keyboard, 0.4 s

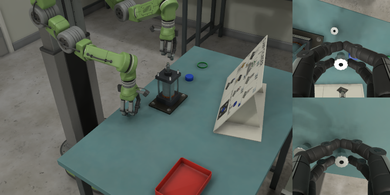R -112 896 1072, 0 100 1, -38 1 -92, 0, tips 18 -7 142, 18 4 141, -18 18 146, -18 -18 146. L 68 771 1349, 0 100 0, 38 0 92, 0, tips 19 8 142, 18 -3 141, -18 -18 146, -18 18 146. Base. Camera 935, -3 61 79, 100 5 0

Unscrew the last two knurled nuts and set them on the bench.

R> a1 f9 s1 L> d10 f80 w34
